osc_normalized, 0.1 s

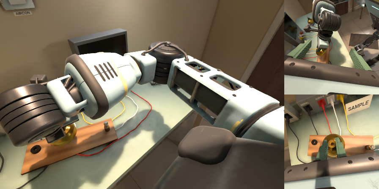R 545 -61 905, 62 -9 -78, -15 -99 0, 22. L 453 90 1083, -17 -85 -51, -81 41 -42, 110. Base. Camera 204 -61 1218, 54 -55 -64, -72 -70 0

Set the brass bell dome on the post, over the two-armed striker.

[-0.028, -0.146, 0.079, -0.009, 0.001, -0.043, 0.99, 0.000, 0.000, 0.000, 0.000, 0.000, 0.000, -1.00, 0.000, 0.000, 0.000]
